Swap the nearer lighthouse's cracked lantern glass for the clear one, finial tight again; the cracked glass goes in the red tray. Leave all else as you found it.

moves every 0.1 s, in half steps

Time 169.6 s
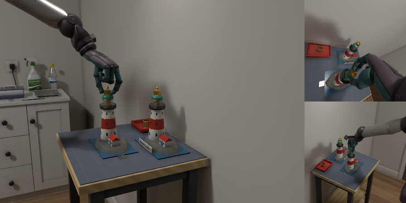C513 R464541469500600500598500479024t515527625i524565626m506566625r490541566l478539559e361445454

Rt500505500i500493500m500495500
Rt500501500i500494500m500495500
Ri500500499m500495500
Ri500501499m500495500
Rt500508498i499494498m500498499
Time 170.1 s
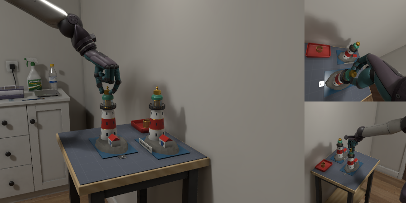C513 R464541469500600500598500479020t515527625i524563625m506560626r490541566l478539559e361445454

Rt502521494i498487497m500493496r500500498l500501498
R498500498t503528490i498484495m500489494r500500497l501500497
R498500498500502500500t503526491l501501497
R496498498500510500500r500500497l501501498
R496498500500522500500r500500497l501501498
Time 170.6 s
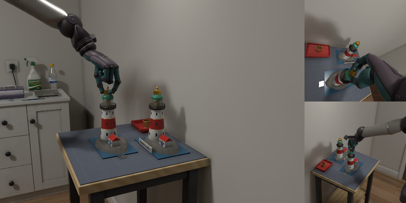C513 R464541469500600500597500477016t514529624i526561626m507560625r490541562l479540556e361445455

R494498500500532500500l500500498
R494498500500536500500t504528489i496484494m499488494r500500497l500500498
R494500500500538500500t505531488i495482494m499486493l500500498
R494500500500538500500t506533486i495481493m498484492r500501497l500501498
R494500500500538500500i495480492m498483491l500501498
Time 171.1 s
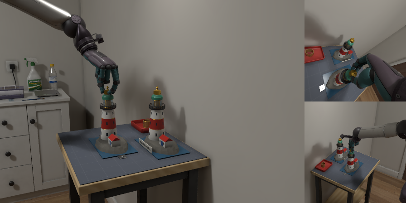C513 R463541470501600500589499454015t512531624i525561626m506561625r490541558l479541553e360449462

R494500500500538502500t508532486r500501498l500501498
R496500498500538502500t510531487
R496498498500540502500r499501499
R496498498500540500500
R496498500500540500500t512530487i494479491m501483492r499501499
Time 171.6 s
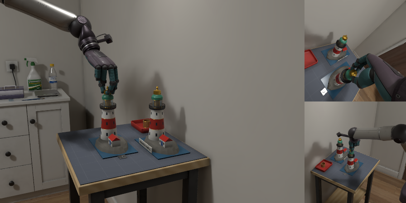C513 R463541470501600500574499432013t511532623i526560626m505561625r490542557l478541551e360454469

R496498500500538500500
R496498500502538502500
R498498500502538502500
R498498502502540502500t514531487m498482491r500501499
R498498502500540502500
